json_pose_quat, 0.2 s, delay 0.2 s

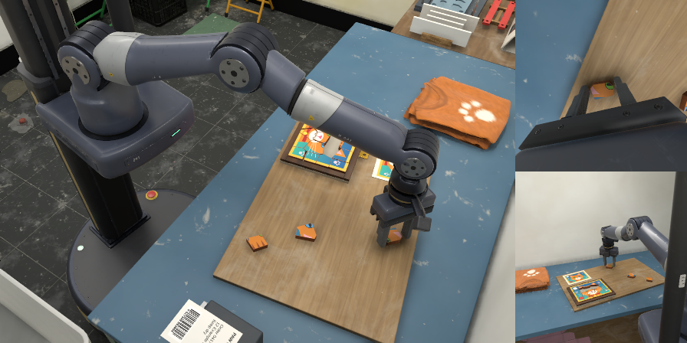R 725 200 34, 10 -5 -99, -46 -89 0, 49. Base. Camera 844 -360 798, -44 49 -75, 75 67 0
{"arm": {"position": [0.725, 0.200, 0.034], "rotation": [0.011, 0.970, -0.237, 0.053], "gripper": 0.049}, "base": [0.000, 0.000, 0.000]}

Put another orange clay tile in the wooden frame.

{"arm": {"position": [0.725, 0.200, 0.033], "gripper": 0.038}}
